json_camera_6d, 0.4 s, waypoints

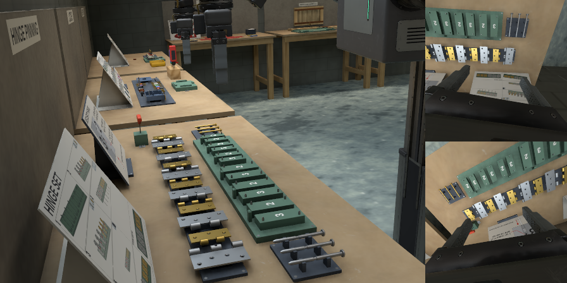R -79 -266 1392, 6 95 31, 5 31 -95, 110. L 14 -136 868, 6 95 31, 5 31 -95, 110. Base. Camera 514, -6 -95 -31
{"right": {"position": [-0.079, -0.266, 1.392], "rotation": [0.997, -0.070, 0.028, 0.048, 0.308, -0.950], "gripper": 0.110}, "left": {"position": [0.014, -0.136, 0.868], "rotation": [0.997, -0.071, 0.028, 0.049, 0.308, -0.950], "gripper": 0.110}, "base": [0.000, 0.000, 0.000]}

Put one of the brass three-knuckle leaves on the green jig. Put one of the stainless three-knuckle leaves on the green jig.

{"right": {"position": [-0.081, -0.265, 1.392], "rotation": [0.997, -0.071, 0.028, 0.048, 0.308, -0.950], "gripper": 0.110}, "left": {"position": [0.014, -0.136, 0.867], "rotation": [0.997, -0.071, 0.028, 0.049, 0.308, -0.950], "gripper": 0.110}, "base": [0.054, 0.002, 0.092]}
